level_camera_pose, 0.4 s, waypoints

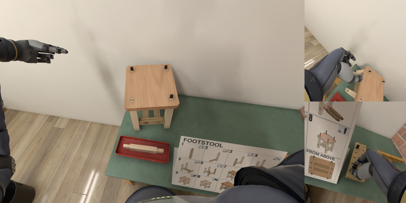R 563 793 73, -31 94 16, 27 -7 96, 0, tips 15 37 124, 16 53 126, 6 45 63, -10 43 56, -22 42 51. L -340 318 473, 79 46 41, 59 -38 -71, 37, tips 15 -11 125, 15 -82 125, 6 -43 74, -10 -40 66, -21 -39 59. Base. Head -14 54. Camera 842, 0 80 59, 100 0 0
R641698268469594516527493596000t500500500i500500500m500500500r500500500l500500500 L415580368579546541559462429037t500500500i500500500m500500500r500500500l500500500 B500500500 E500500

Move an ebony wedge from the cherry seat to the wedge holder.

R640700268477596514526492596000t501510497i502489496 L415580368579545541559462429037i501500500r500501499l499500500
